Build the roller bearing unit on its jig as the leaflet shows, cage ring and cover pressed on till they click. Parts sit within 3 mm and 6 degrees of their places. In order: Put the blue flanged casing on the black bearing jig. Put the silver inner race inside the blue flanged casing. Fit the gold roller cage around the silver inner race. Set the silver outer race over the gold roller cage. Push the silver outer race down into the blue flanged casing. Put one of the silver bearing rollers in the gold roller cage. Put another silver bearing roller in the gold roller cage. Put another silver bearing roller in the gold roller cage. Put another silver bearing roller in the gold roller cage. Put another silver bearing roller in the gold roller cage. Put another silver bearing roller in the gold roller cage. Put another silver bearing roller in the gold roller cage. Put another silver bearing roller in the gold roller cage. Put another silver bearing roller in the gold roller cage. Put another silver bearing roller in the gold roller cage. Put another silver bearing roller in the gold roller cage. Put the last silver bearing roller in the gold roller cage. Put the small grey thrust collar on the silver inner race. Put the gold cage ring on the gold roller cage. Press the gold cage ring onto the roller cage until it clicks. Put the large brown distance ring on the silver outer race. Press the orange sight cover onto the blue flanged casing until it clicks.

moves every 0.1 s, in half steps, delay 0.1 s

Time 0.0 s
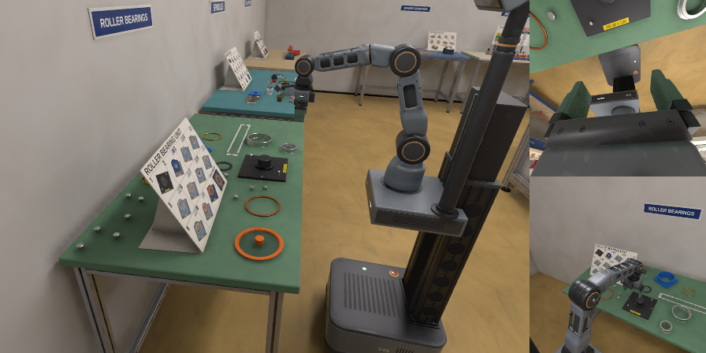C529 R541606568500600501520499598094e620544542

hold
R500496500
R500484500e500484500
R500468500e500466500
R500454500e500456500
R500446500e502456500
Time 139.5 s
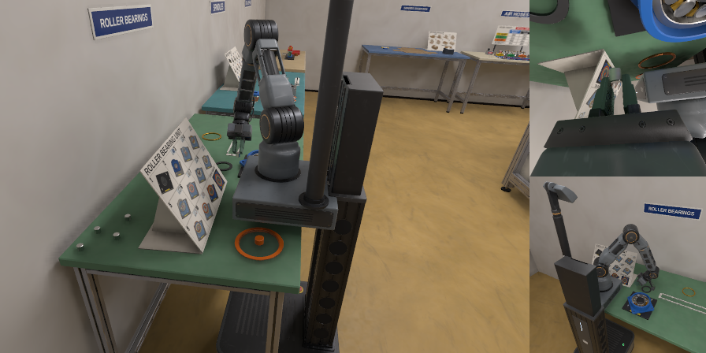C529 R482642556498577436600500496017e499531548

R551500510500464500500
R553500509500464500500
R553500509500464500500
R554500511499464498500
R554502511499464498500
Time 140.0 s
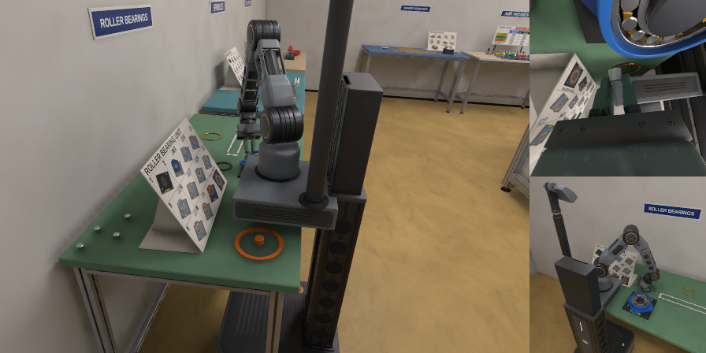C529 R496642559518577439596500528017e501531549

R561502513500464500500
R568502514500464500500
R566504515500464500500
R557506514500464500500
R546508512502464499500
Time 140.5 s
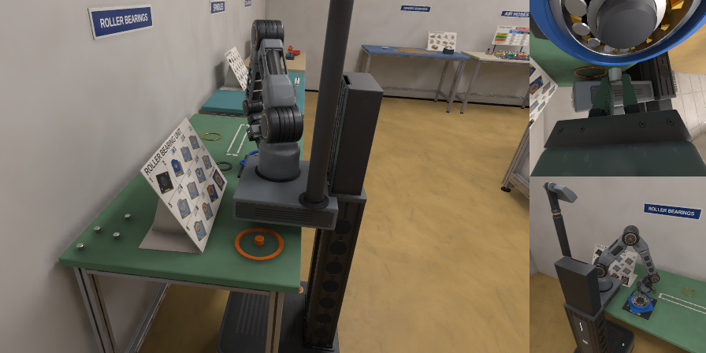C529 R513643562536577447582501557017e504531550

R538510509502464499500
R526512507500464500500
R517512506499468498500
R510510505500476500500
R505506502500486500500
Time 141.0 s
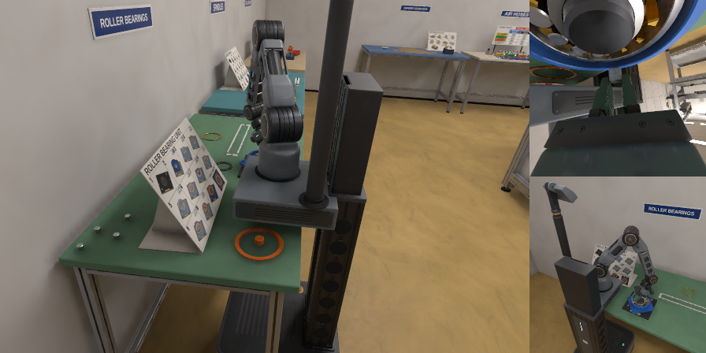C529 R519646564550576459563500577017e503531550

R500502500500494500500
hold
hold
hold
hold
R501510502
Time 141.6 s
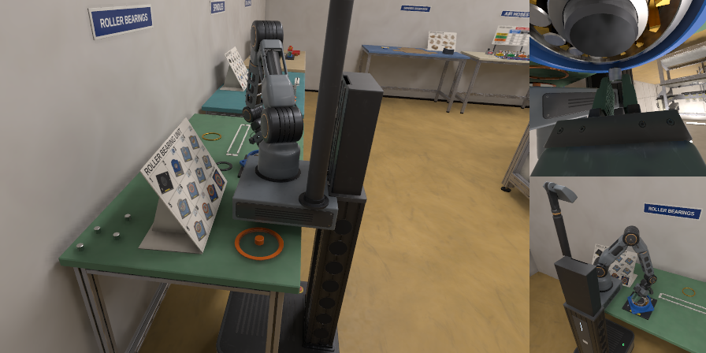C529 R519646564551577461560500580017e503531550

R501520502
R501524502
R500522500
R500520500
R500518500
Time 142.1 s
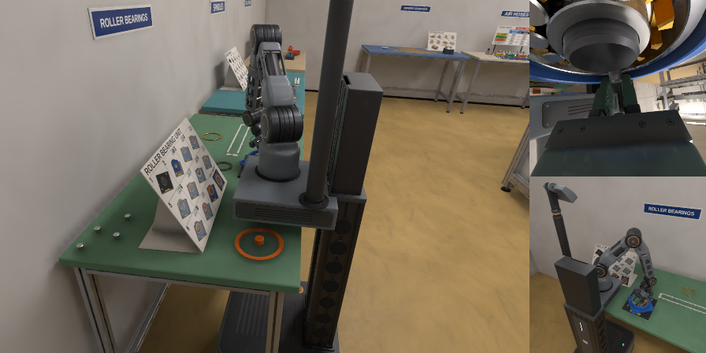C529 R520652565551576461560500580017e502535554

R500510500
R500504500
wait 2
R500500500502500499510
R500500500502500499507
hold
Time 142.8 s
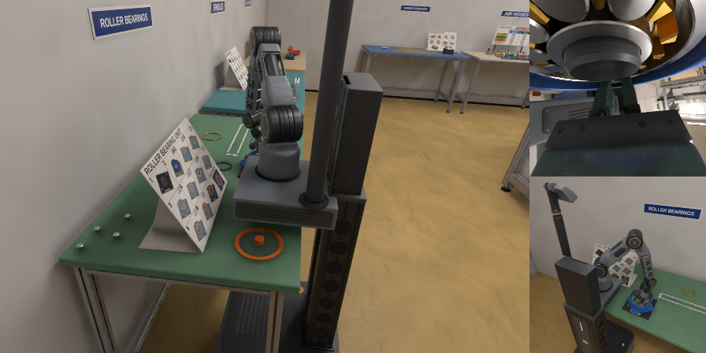C529 R520653565551577462560500580017e502536555

hold
R500490500
R500472500
R497446499
R494422496501504502500
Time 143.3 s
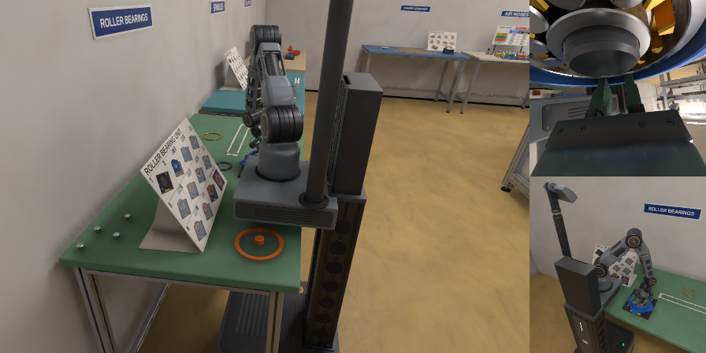C529 R520649565551577462560500580024e503532551

R487404490501506504510
R481398484502506506500
R470398478501508504500
R459402471501508504500
R449410462501508504500
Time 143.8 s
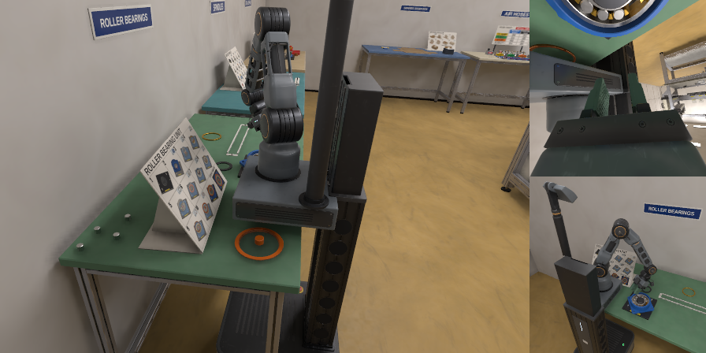C529 R514624561547579461564500577034e508518528

R441418454503508503500
R435426448503508503500
R429434444501508504500
R423442442501508502500
R420450439501508502500
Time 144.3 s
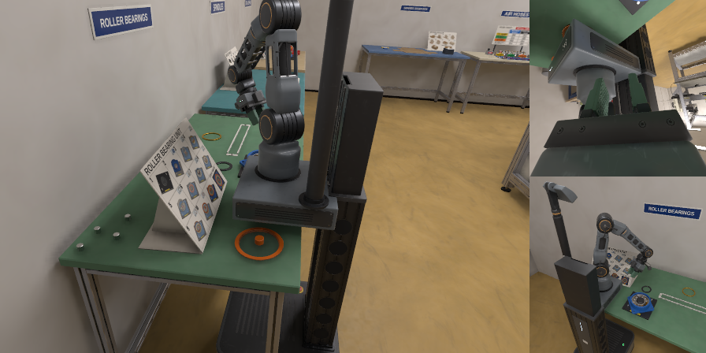C529 R498604548542582461569499573034e512513508

R418454438501508504500
R417456436501508504500
R417456438501506504500
R417458438501506504500
R415458437501508504500
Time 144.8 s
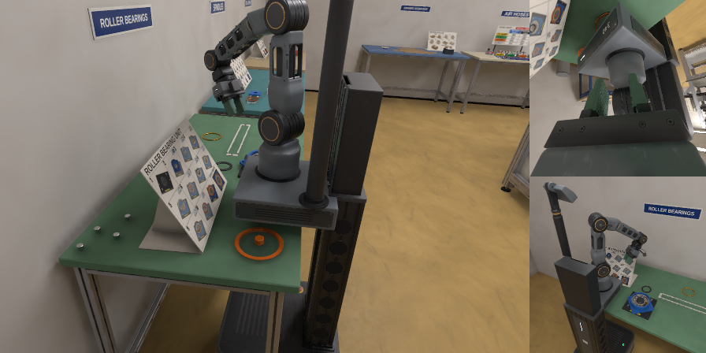C529 R474591530537585461573499568034e515512502

R415460437
R414462435501506502500
R413466433501508502500
R413470433501508504500
R412476434501508504500
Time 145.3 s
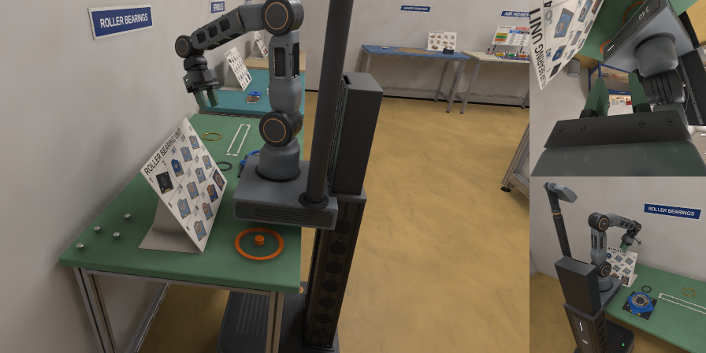C529 R454582515534586461576499565034e510513504

R411482432501508504500
R410490430503508503500
R408500431503508503500
R409510433504508505500
R412524436504510505500
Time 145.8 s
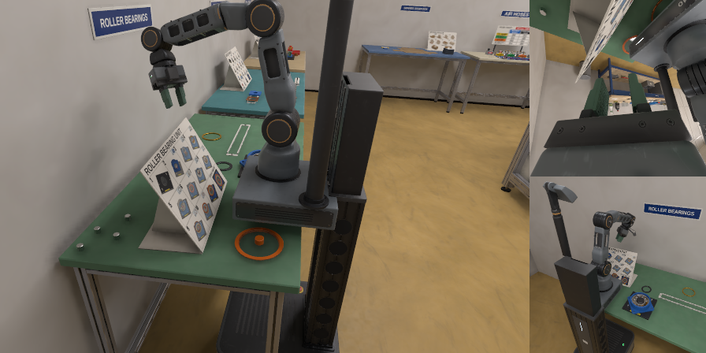C529 R431579497529588462580499560034e495515504

R417540436504510505500
R423558442504510505500
R431574450504510505500
R439586455504510505500
R446594461503510503500
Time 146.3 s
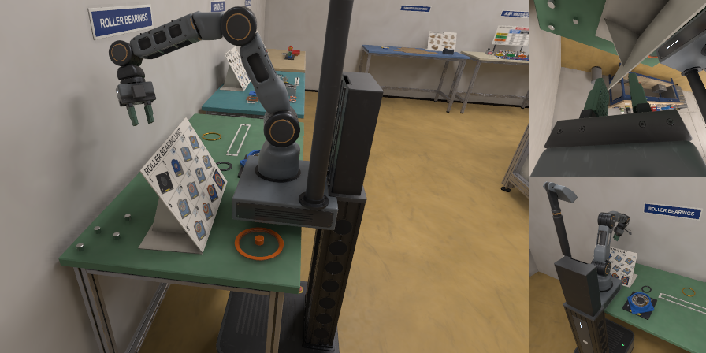C529 R409594481522591464585500553034e478523500

R454600466503510503500
R461604472503508503500
R467608476506508504500
R470610479506508504500
R476612484503508503500
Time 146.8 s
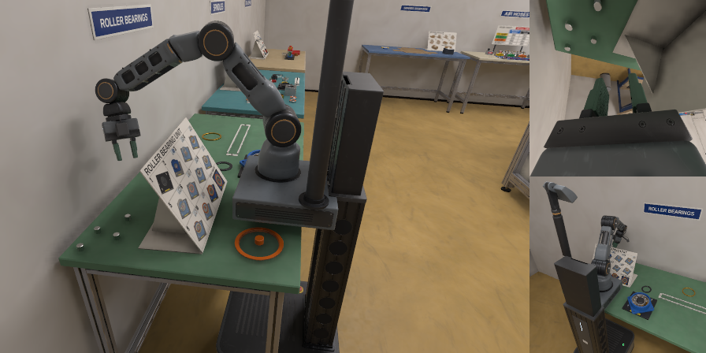C529 R400618474518592466588500547034e463534496

R480612488503506503500
R486614491503506503500
R489612494505508502500
R492602497
R497580499503504503500
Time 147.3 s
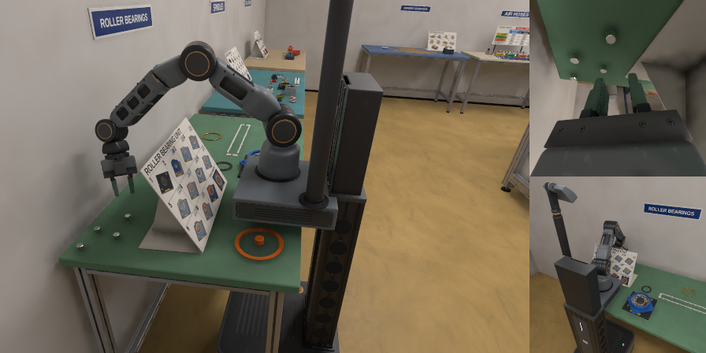C529 R396647472515594468591499542034e452548494

R500554500
R501530502501502502500
R500512500
R500504500
hold
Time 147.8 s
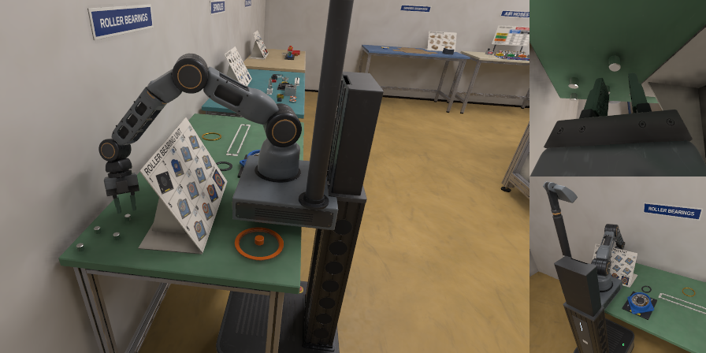C529 R395657471514594469591500540034e449552493

hold
hold
hold
R499514498500502500500
R501528497500502500493
R501530497
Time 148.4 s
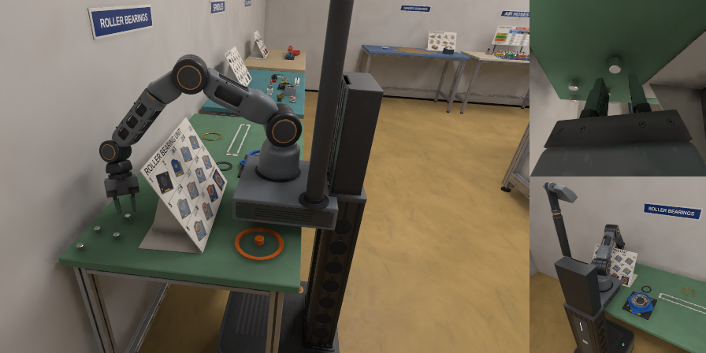C529 R395660471513594469592500540034e448554493

R499524498
R500514500
hold
R500500500
R500498500500500500481
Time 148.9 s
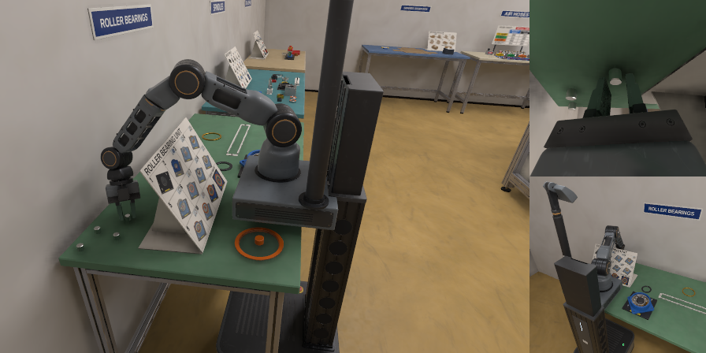C529 R395663471513594469592500540027e447556493

hold
hold
hold
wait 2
R498480501500506500500
R500456504500510500500
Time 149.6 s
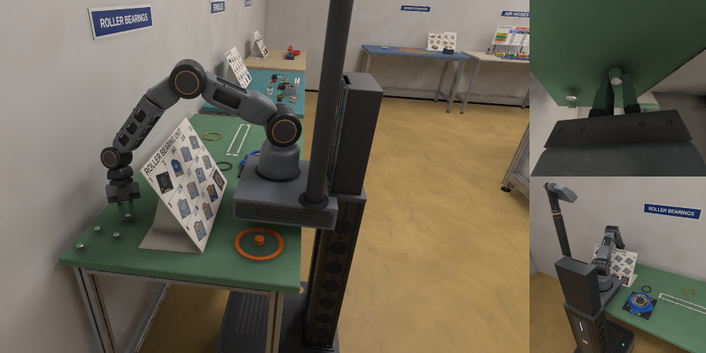C529 R395662471513594469592500538017e448555493

R502428523500518500500
R507414545500528500500
R510418569500532500500
R516436588499530498500
R516458601499526498500
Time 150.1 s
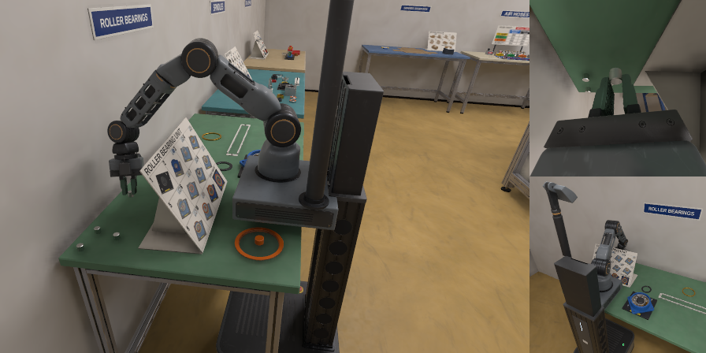C529 R398643484505594466599501516017e457540501

R517472609500522500500
R519484613502520499500
R519492615502520499500
R519498613500520500500
R521500612500522500500
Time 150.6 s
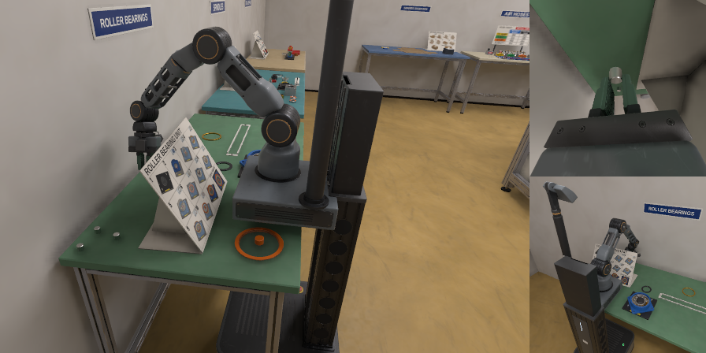C529 R403639514498594466600501496017e464535515

R523502613502522499500
R527500612502522499500
R534500609500524500500
R542500606500524500500
R552500600502526499500
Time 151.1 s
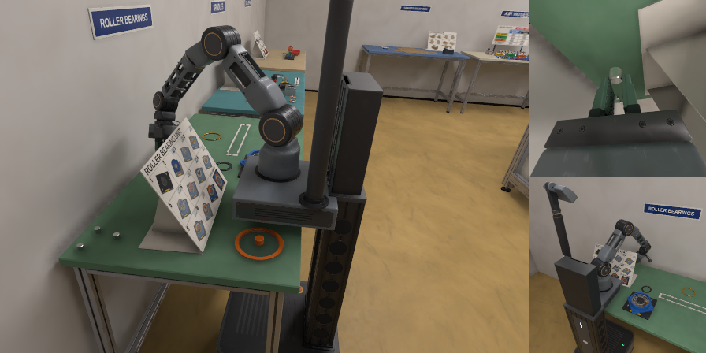C529 R411639543491594467597500475017e469535529

R561500594502526499500
R573500587502526499500
R583500579500528500500
R591500567500528500500
R597500556500526500500
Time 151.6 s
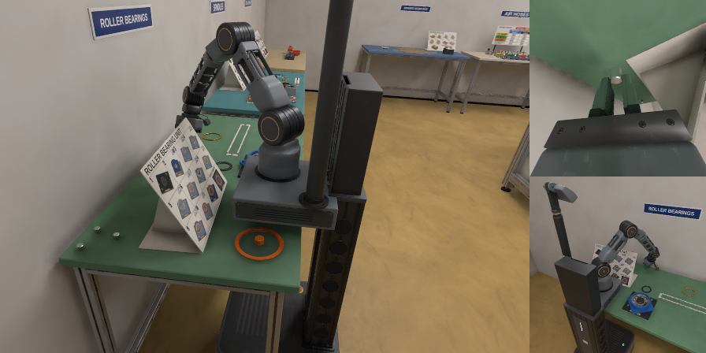C529 R431639565483594470587501451017e481532538

R604500545501526497500
R606500535501526497500
R609500526500524500500
R614500515500522500500
R613500509499522498500
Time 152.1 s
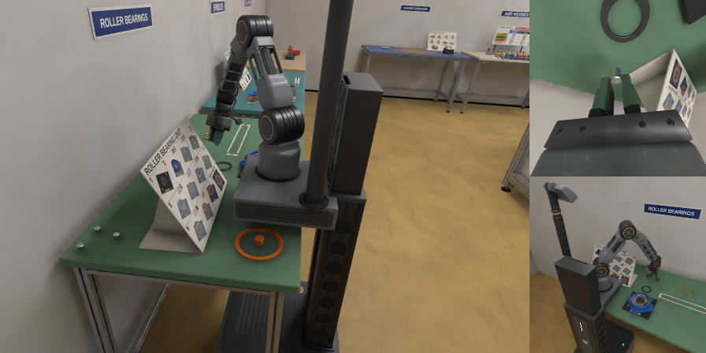C529 R463639574475594475573501431017e496526540

R614500505499522498500
R614500505501520497500
R615500504501518497500
R613504503499516498500
R613508503500516500500
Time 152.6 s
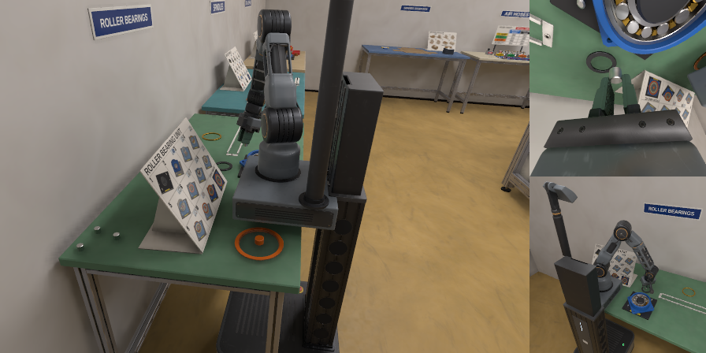C529 R493639576472594480559501419017e511522539

R614514505500520500500
R607520505499522498500
R585530503499524498500
R557534503499522498500
R529528502499516498500
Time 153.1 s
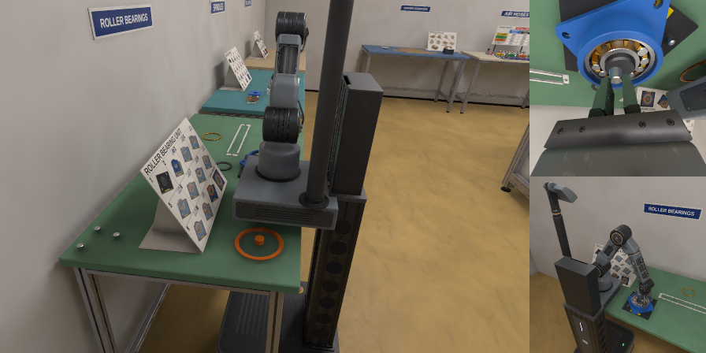C529 R515646576468594485542500409017e523525543

R510516503501510497500
R500508500
hold
R500500500
hold
hold
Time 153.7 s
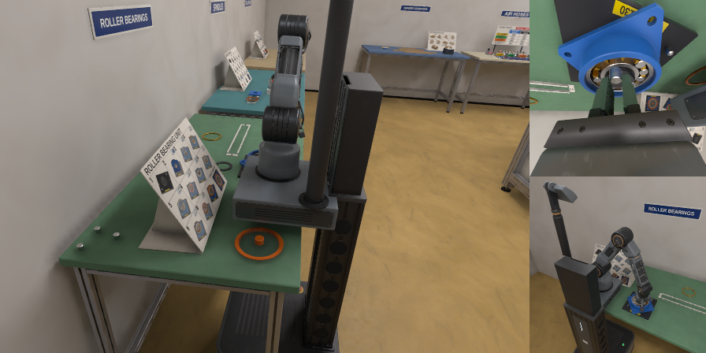C529 R516647576469594487539500408017e524526544

R500508500
R503518501
R503520501
R500518500
R500516500
R500516500
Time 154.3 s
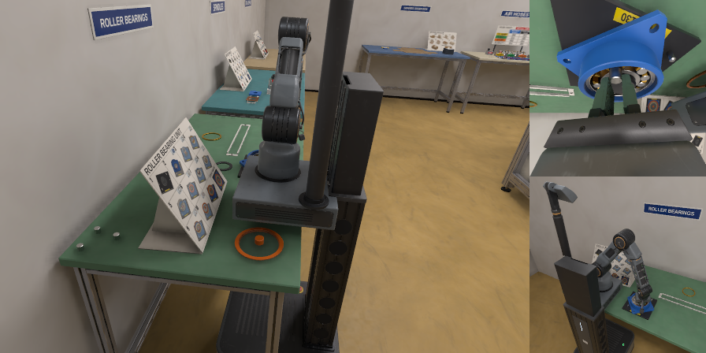C529 R516652576469594487539500408017e525529548

R500516500
R500516500
hold
R500502500
hold
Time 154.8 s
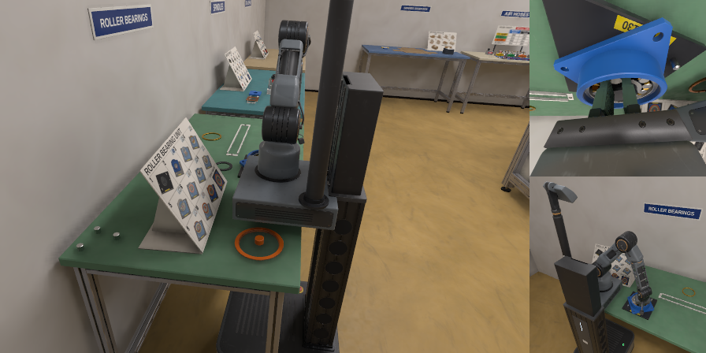C529 R516655577469594487539500408017e525530551

hold
R500500500500500500510
R500500500500500500507
hold
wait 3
R500492500
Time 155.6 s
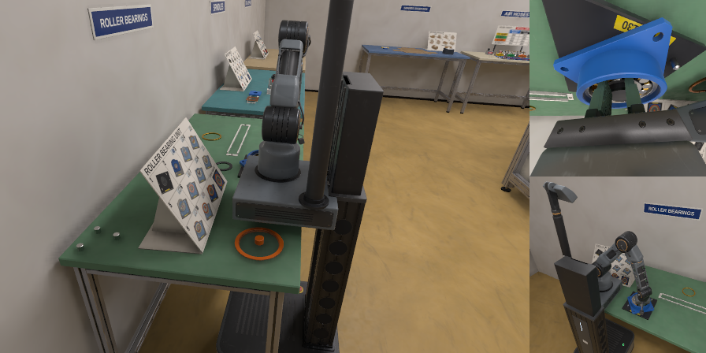C529 R516655577469594487539500408024e525530551

R500476500500498500500
R484466498500492500500
R454466497500480500500
R423474496500474500511
R403484493500478500500
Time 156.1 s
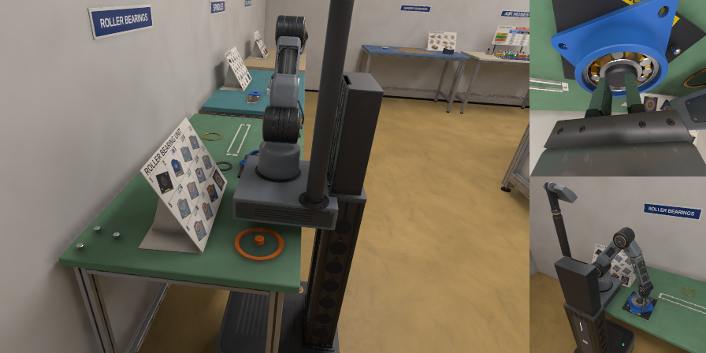C529 R507648576471594483550500413024e519526545

R394490492498482501500
R391494491499484503500
R390498494501486502500
R389500492501486502500
R389500492500486500500
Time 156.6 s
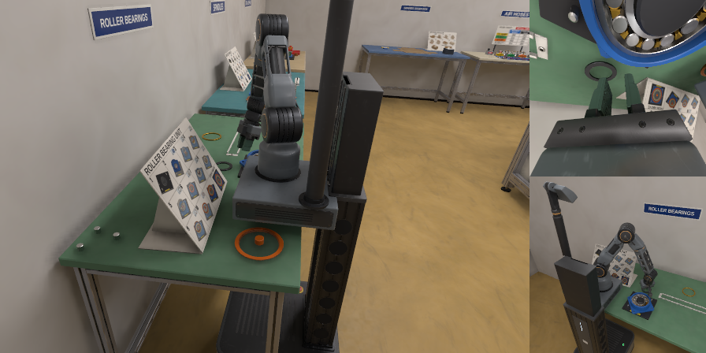C529 R478646574474594479563500422024e504527544

R392500493500484500500
R392500493501482502500
R389500492499480503500
R390500489499480503500
R391500485501480502500
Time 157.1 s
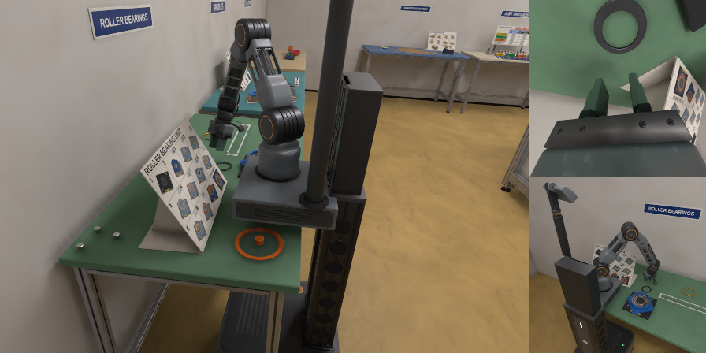C529 R449646572477594475575500434035e488531543

R392500478500480500500
R392500472500478500500
R397500461499476503500
R402500453499476503500
R406502442501476502500
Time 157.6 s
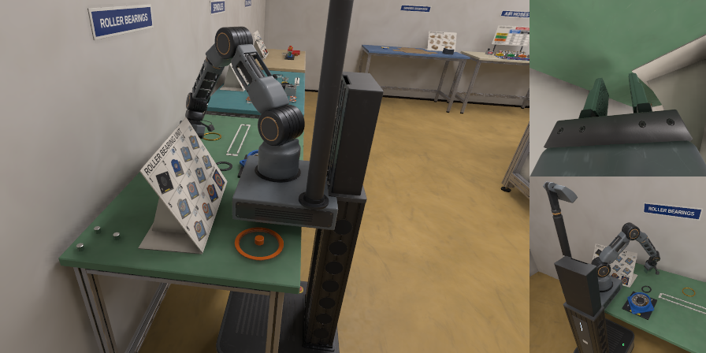C529 R420646562484594470588500453035e474538539

R413502433500474500500
R422500423498474501500
R434500414498474501500
R444500408501476502500
R453500402501476502500
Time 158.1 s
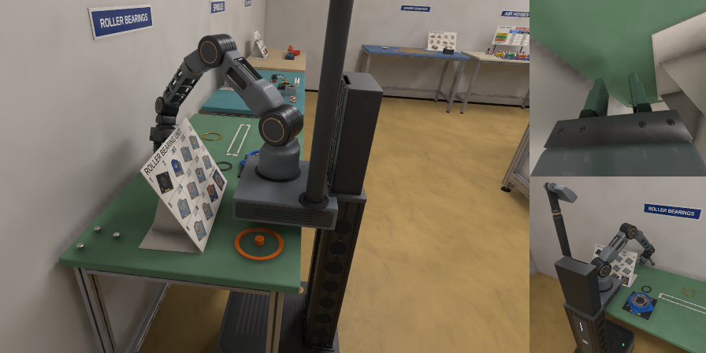C529 R403646542491594468596500472035e462542529

R463500396498476501500
R473500394498476501500
R482500393500478500500
R487498391500480500500
R494498391500480500500
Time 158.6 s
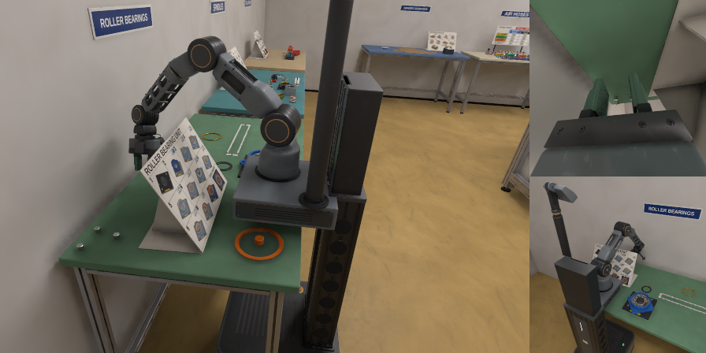C529 R395646514498594466600500493035e457542516

R498500391498480501500
R500500390498480501500
R500500390500480500500
R500500390500482500500
R500502390498486501500
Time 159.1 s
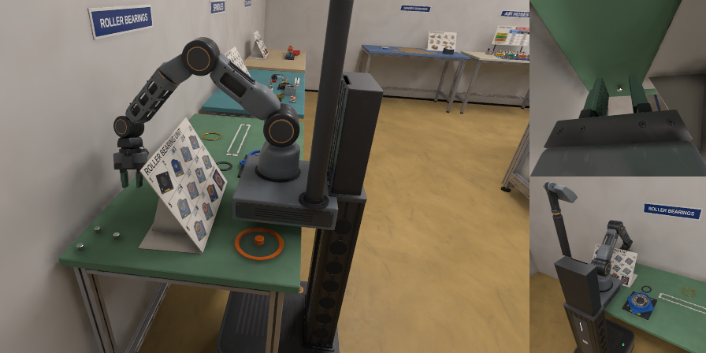C529 R395646482504594466599500513035e455542501

R500504390498486501500
R501508392500484500500
R499514393500482500500
R500524397500478500500
R500534414498478501500
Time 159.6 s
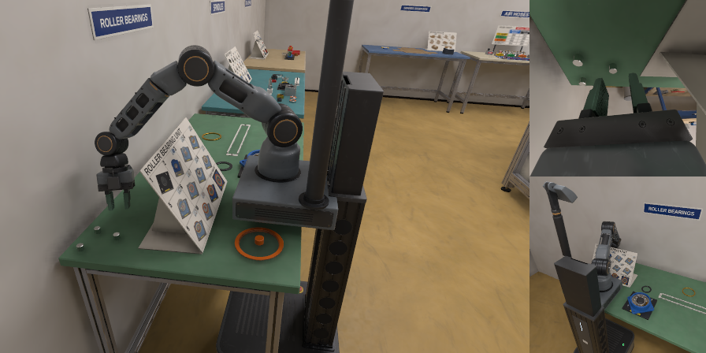C529 R395650454510594468596500529035e453548486

R501538442498478501500
R501534470498484501500
R500522489500490500500
R499510498500496500500
hold
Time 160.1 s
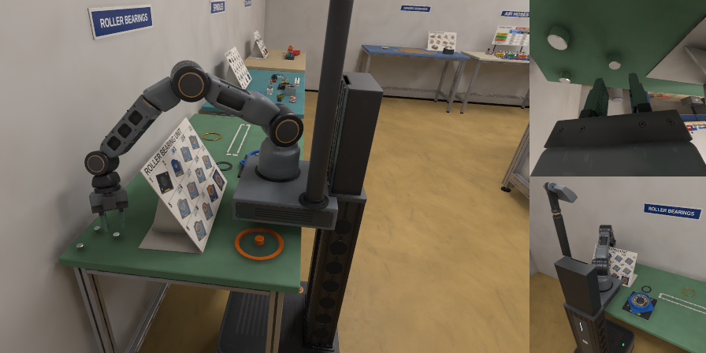C529 R395656447513594469592500539035e450555481

hold
hold
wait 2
R501516497
R501532497500498500492
R501536497
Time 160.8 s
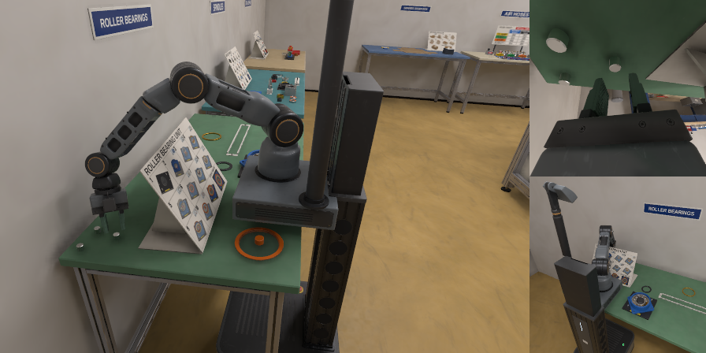C529 R395660447513594469592500540035e449557481

R499526498
R502516499
hold
hold
R500498500500500500481
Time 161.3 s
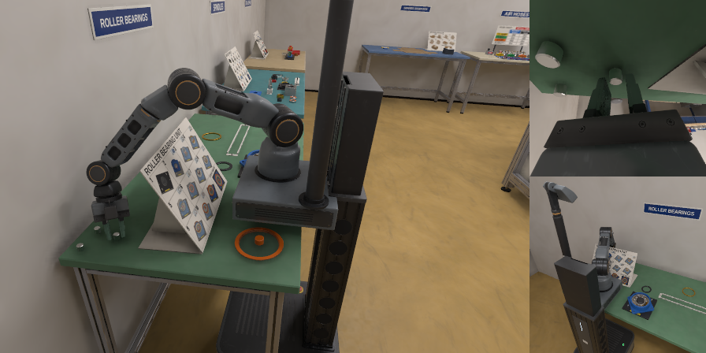C529 R395663447513594469592500540027e448560480

hold
R500500500
hold
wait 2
R501480504499502498500
R501458508499504498500
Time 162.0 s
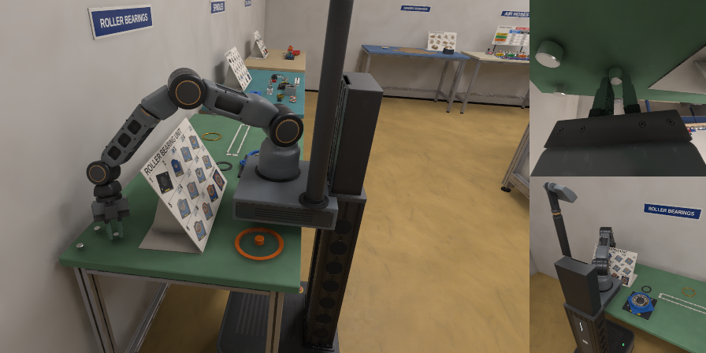C529 R395661447513594468592500539017e448559480

R503436529500506500500
R509426555500508500500
R513434581500508500500
R517452597500508500500
R518470605500506500500
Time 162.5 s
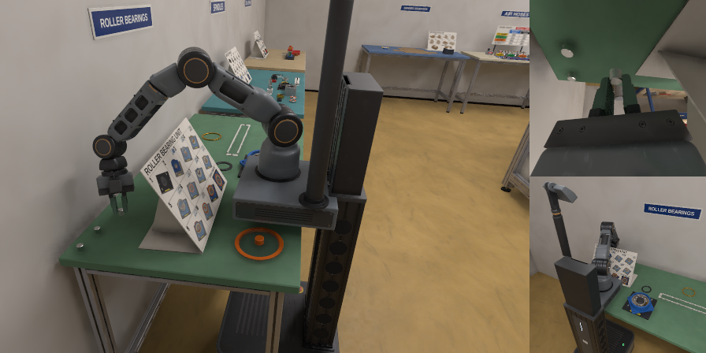C529 R398646463511594467594501533017e455544490

R517482609502506499500
R518490611501506497500
R518496611499506498500
R519500613500506500500
R521502612
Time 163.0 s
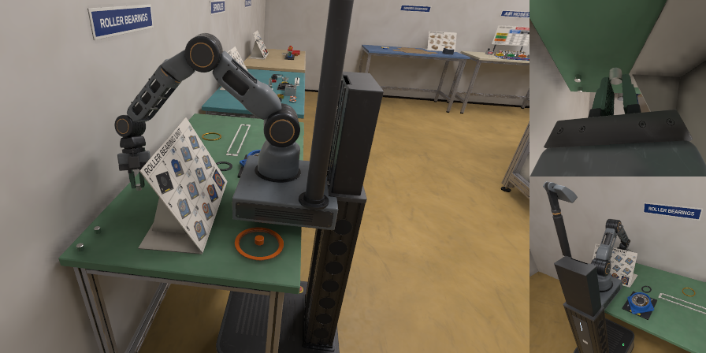C529 R403643492509594466596500527017e459538505

R518500611502504499500
R518500611502506499500
R518500611500506500500
R520502610500506500500
R520502610500506500500
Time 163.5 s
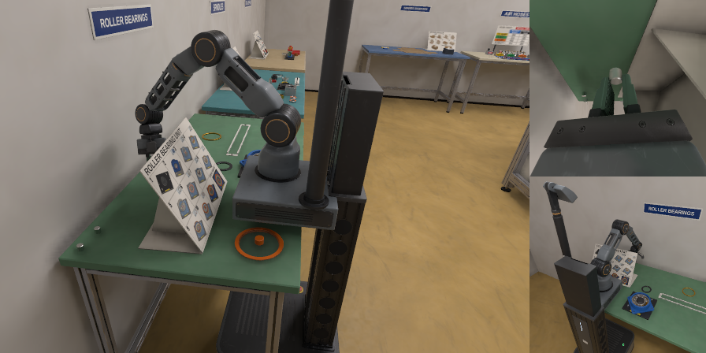C529 R408643522508594466597500523017e462538519

R520500610502506499500
R520500610502506499500
R524502609
R528500609500504500500
R530500609500506500500
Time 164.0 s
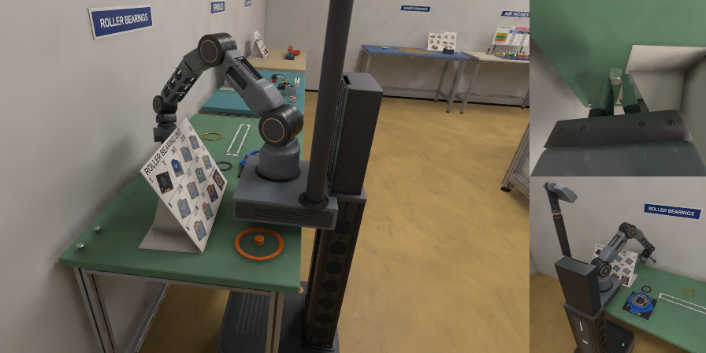C529 R414643551506594466598500518017e465542534

R534500607500508500500
R539502605502506499500
R546500600502506499500
R553500597501508502500
R562500592500508500500
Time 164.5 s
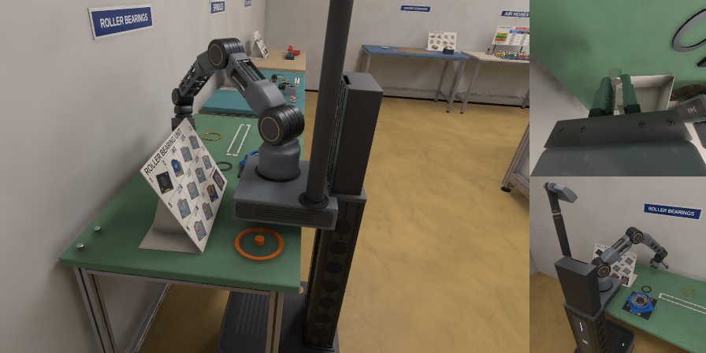C529 R428644581503594466599501511017e471547547

R570500586500508500500
R581500574502508499500
R593500560502510499500
R601500538500510500500
R607500520500510500500
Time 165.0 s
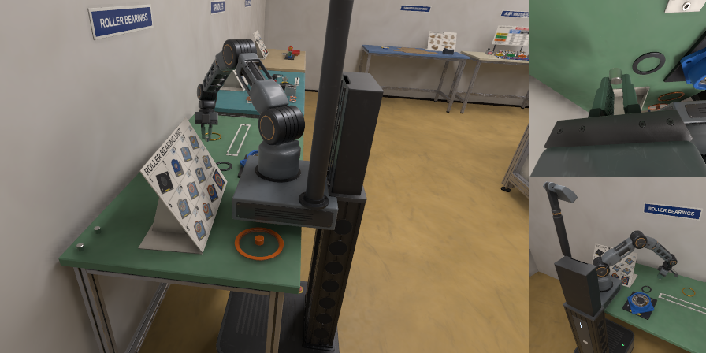C529 R448644596501594466600500503017e483546556

R609498498500510500500
R609498483499508498500
R607500473501506497500
R608500468502506499500
R607500466500504500500
